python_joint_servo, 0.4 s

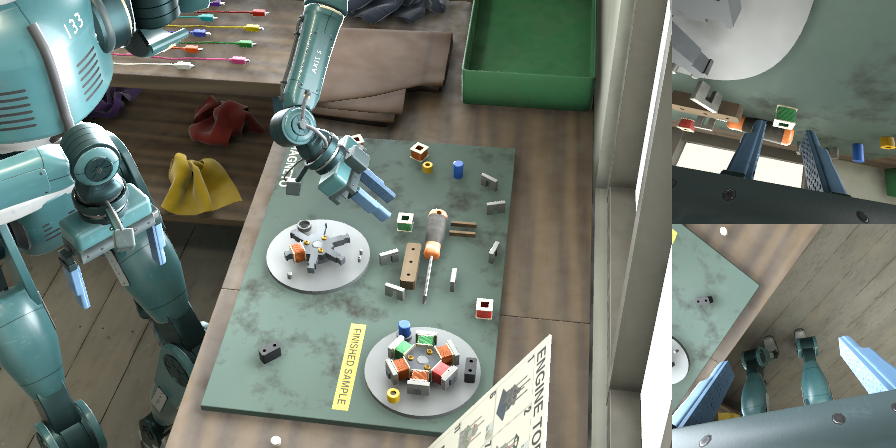R joints 101 31 -93 108 -80 90 -103, 408 -84 256, 0 0 -100, 0 -100 0, 110. L joints 90 77 -138 127 9 -71 -57, 378 419 59, 56 43 -71, -61 79 -1, 38. Torso joints 393. Base. Camera 1441 -525 1301, -58 46 -67, 65 76 -5
right.servo_j([1.766, 0.542, -1.617, 1.888, -1.395, 1.571, -1.799])
right.gripper.move(0.110)
left.servo_j([1.577, 1.337, -2.413, 2.213, 0.153, -1.232, -0.992])
left.gripper.move(0.038)
torso.move(0.393)
base.move(0.000, 0.000, 0.000)

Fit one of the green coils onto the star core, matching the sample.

right.servo_j([1.768, 0.542, -1.615, 1.887, -1.393, 1.573, -1.800])
left.servo_j([1.423, 1.312, -2.269, 2.099, 0.151, -1.170, -1.000])
torso.move(0.392)
